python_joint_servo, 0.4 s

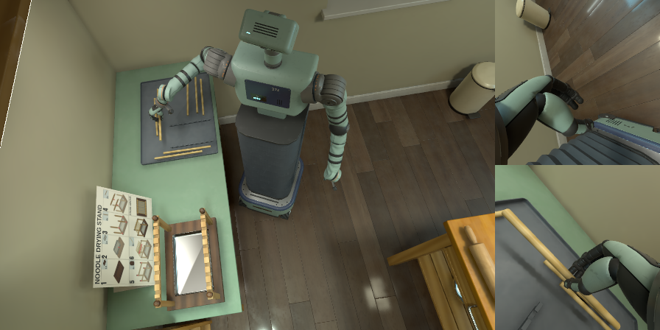R joints -44 30 33 116 42 -68 62, 114 -600 898, 1 1 -100, 50 -87 0, 7, tips 13 28 105, 18 48 106, 4 47 105. L joints -12 16 -10 46 38 -69 149, 34 352 557, 6 -40 -92, 79 -55 29, 30, tips 13 -18 104, 17 -61 105, 3 -60 105. Torso joints 369. Base. Camera 810 229 2300, -37 -19 -91, -31 95 -6
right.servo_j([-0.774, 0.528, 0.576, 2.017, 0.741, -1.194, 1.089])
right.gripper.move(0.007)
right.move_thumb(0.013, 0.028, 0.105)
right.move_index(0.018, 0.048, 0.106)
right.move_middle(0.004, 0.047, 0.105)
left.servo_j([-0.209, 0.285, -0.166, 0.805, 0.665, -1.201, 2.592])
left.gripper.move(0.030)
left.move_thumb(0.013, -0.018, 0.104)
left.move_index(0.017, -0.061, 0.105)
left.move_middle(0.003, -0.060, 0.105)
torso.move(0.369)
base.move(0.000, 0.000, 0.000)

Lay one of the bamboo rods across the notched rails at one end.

right.servo_j([-0.790, 0.522, 0.582, 2.021, 0.744, -1.175, 1.079])
right.gripper.move(0.000)
right.move_thumb(0.013, 0.040, 0.101)
right.move_index(0.017, 0.041, 0.103)
right.move_middle(0.004, 0.042, 0.103)
left.servo_j([-0.221, 0.287, -0.167, 0.818, 0.663, -1.193, 2.590])
base.move(0.083, 0.033, 0.149)
